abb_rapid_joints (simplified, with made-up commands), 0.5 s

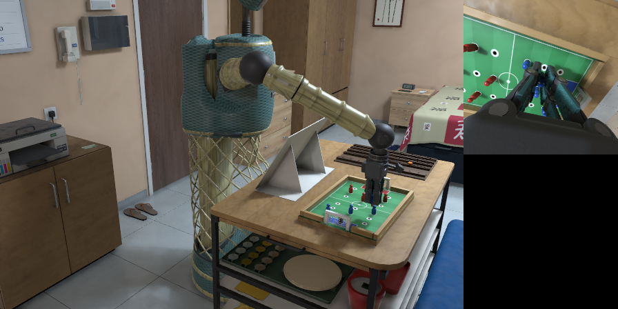R joints 118 58 34 84 110 62 28, 765 -585 97, 0 0 -100, -24 -97 0, 10. Torso joints 725. Base. Camera 827 -1996 749, -37 86 -34, 92 39 -1
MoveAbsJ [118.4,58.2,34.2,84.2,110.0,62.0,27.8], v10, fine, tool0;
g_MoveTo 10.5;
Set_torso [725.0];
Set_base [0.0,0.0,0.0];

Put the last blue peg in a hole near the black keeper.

MoveAbsJ [116.5,60.8,33.5,81.3,109.7,60.8,23.0], v150, fine, tool0;
g_MoveTo 0.0;
